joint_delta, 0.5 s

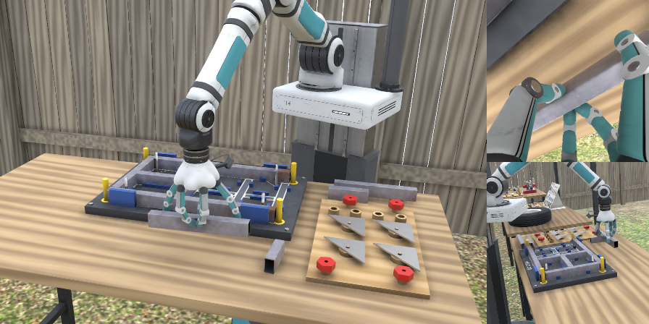R joints -1 50 88 1 42 -24, 661 12 64, 0 1 -100, 91 41 1, 20, tips 0 -19 146, 89 -29 145, 9 15 145, -8 15 146, -89 -29 145. Torso joints 796. Base. Camera 1429 698 597, -76 -55 -35, -59 81 2

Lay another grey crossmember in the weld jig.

R529336707501459156485t500531477i500500500m496476486r505472483l500500500 B500500500
